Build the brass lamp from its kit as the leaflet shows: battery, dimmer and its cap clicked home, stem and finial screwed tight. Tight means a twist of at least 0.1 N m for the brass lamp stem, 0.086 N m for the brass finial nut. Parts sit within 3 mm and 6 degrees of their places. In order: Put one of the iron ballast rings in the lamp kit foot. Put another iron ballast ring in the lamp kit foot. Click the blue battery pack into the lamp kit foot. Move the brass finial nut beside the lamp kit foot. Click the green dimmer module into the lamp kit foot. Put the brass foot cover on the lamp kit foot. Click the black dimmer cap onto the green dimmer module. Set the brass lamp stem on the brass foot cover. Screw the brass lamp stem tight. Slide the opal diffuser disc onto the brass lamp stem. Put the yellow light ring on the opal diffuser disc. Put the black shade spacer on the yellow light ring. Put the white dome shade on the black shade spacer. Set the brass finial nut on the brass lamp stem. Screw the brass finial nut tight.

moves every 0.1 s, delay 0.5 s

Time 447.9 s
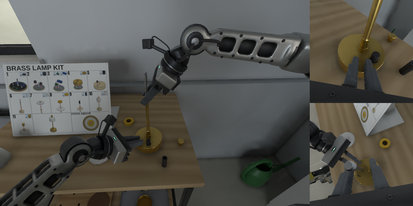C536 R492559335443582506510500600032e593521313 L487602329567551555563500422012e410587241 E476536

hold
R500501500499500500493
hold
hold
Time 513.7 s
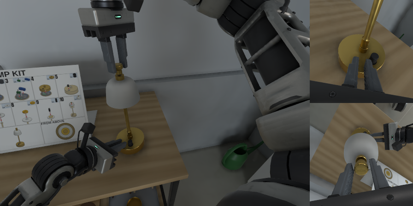C536 R477533333500600500450500413032e546500328 L472601325547551572584501445012e412590224 E466536

hold
hold
R499501501500508500500
R499501501500528500500
R500501500500545500500
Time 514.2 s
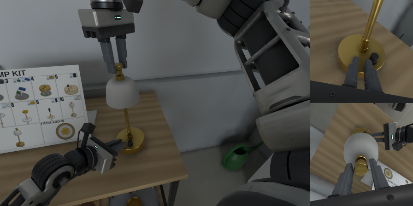C536 R477533333500600500450500413024e546500328 L472601325547551572584501445012e412590224 E466536

R500501500500552500500e502490495
R500501501500554500500
R499501501500554500500
R500501501499553500500
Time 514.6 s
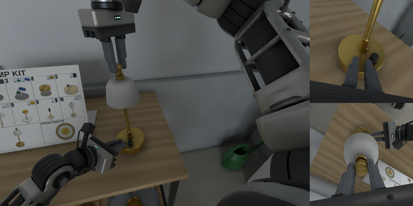C536 R477533333500600500442500418024e546500328 L472601325547551572584501445012e412590224 E466536

R500501501499553500500e502490494
R500501501500554500500
R500501500500554500500
R500501501500553500500
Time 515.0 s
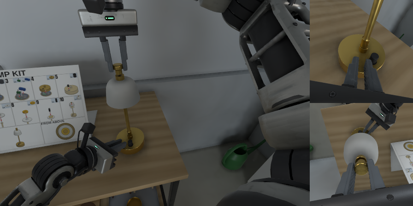C536 R477533333500600500402500481024e547497326 L472601325547551572584501445012e412590224 E466536

R500501501499553500500e500489492
R500501500499554500500
R500501500500554500500
R500501501500553500500
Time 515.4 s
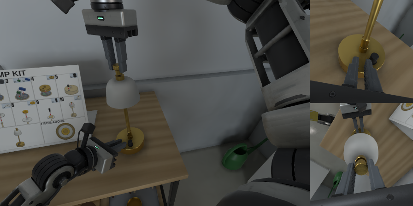C536 R477533333500600500417500556024e547493324 L472601325547551572584501445012e412590224 E466536

R500501500499553500500e499488491
R500501500499554500500
R500501500499554500500
R500501500499553500500
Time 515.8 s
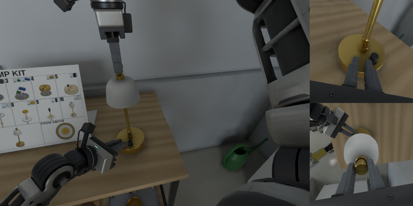C536 R477533333500600500481500598024e547489321 L472600325547551572584501445012e412590224 E466536

R500501500499553500500
R500501500499553500500e499495495
R500501500499553500500e500499499
R499501500500554500500e500499499
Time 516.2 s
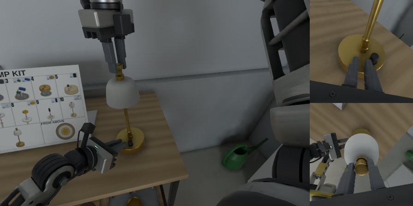C536 R477533333500600501556500583024e547485317 L472601325547551572584501445012e412590224 E466536

R499501500500554500500e500501501
R499501500500553500500
R500501501499553501500e501501501
R500501501500554501500e502503503
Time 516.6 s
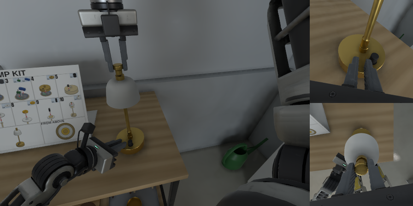C536 R477533333500600500598500520024e547481314 L472600325547551572584501445012e412590224 E466536

R500501501500554500500
R499501500500545500500
R499501500500525500500
R500501501500508500500
